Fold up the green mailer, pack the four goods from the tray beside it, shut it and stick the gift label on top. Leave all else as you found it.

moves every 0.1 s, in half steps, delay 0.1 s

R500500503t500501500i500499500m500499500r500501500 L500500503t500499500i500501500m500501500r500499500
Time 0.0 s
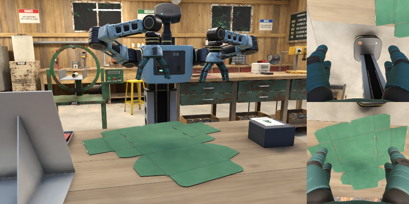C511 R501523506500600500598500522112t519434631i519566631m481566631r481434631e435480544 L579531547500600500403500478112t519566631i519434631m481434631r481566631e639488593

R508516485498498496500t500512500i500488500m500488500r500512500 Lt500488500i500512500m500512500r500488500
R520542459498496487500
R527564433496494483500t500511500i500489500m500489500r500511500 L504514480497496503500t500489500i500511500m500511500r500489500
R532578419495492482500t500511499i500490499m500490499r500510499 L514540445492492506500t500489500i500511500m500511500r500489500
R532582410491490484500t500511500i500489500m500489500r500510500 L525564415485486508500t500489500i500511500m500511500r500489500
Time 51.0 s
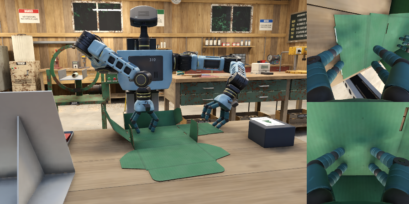C511 R491580498501600500403501475046t519468630i519531630m481530630r481470630e428488520 L567575510442580485423440480058t519537631i519462631m481462631r481537631e615514591

L489492498
L489482498i500502501m500502501
L489472498m500503501
L486458498i500504501
L480450496i500506500m500506500
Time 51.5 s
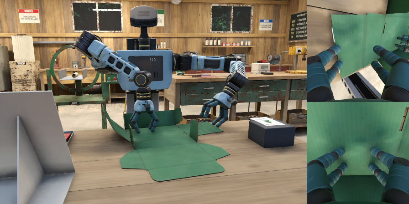C511 R491580498501600500403501475046t519468630i519531630m481530630r481470630e428488520 L566573510442580486423440480062t519537631i519459631m481459631r481537631e615514591

L473446495i500507500m500508500
L465446491i500509500
L457450488m500510500
L451456489i500510499m500511499
L445462486i500511499m500511499
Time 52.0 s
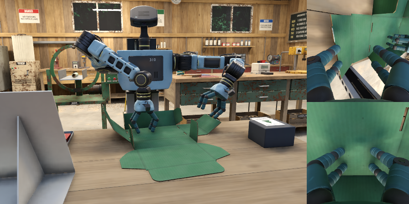C511 R491580498501600500403501475046t519468630i519531630m481530630r481470630e428488520 L562562509442580486422441480061t519537631i519459631m481459631r481537631e615512590

L448468486499502504500i500510499m500511499
L483468495i500507500
L527470508i500502500m500502500
L571500520i500496501m500496501
L588540525i500494501m500494501
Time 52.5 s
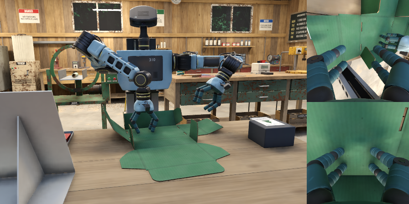C511 R491580498501600500403501475047t519467630i519531630m481530630r481469630e428488520 L558555508441580486423439481051t519537631i519469631m481470630r481537631e614511588

L576582520i500495500
L550602513
L522594506m500498500
L497574500e499508489
L468544493
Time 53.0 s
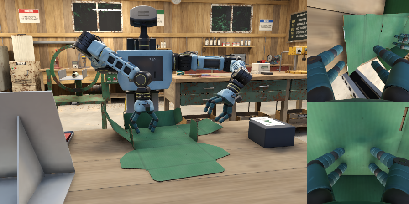C511 R491580498501600500403501475047t519467630i519531630m481531630r481469630e428488520 L571571511440579486423439481057t519537631i519464631m481464631r481537631e615514593

L445516486
L432480483498500509500
L428446482494498519500
L437418484492498530500
L443404486489500533500
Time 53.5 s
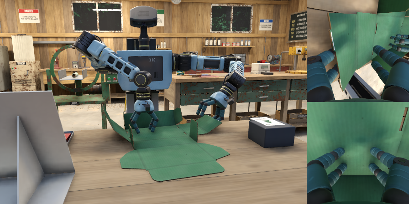C511 R491580498501600500403501475047t519467630i519531630m481531630r481469630e428488520 L560570508436575484427434482057t519537631i519463631m481463631r481537631e615514589

L441400485491500535500
L435404483491500535500
L422416479492500533500
L411428477492500533500m500502500
L401446473492500530500e491498459
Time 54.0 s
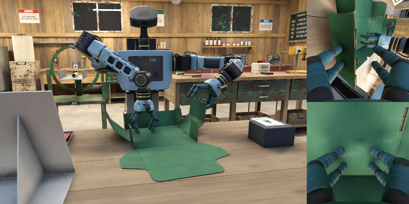C511 R491580498501600500403501475047t519467630i519531630m481531630r481469630e428488520 L546551505421558480444418486058t519537631i519463631m481462631r481537631e614513589

L398462473493500529500i500502501
L411480477494500522500
L430492483i500501500m500503499
L445500486498500509500m500501500
L454504489
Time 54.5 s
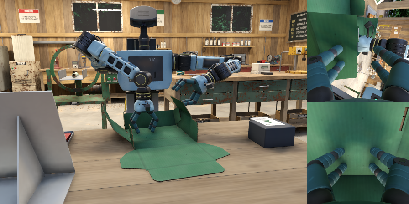C511 R491580498501600500403501475047t519467630i519531630m481531630r481469630e428488520 L529544500413544478458410489057t519537631i519463631m481464631r481537631e612514580

L467504492m500499500
L489502498500500500500
L536496511503500487500
L582488522507500474500
L608478529509500463500i500499500
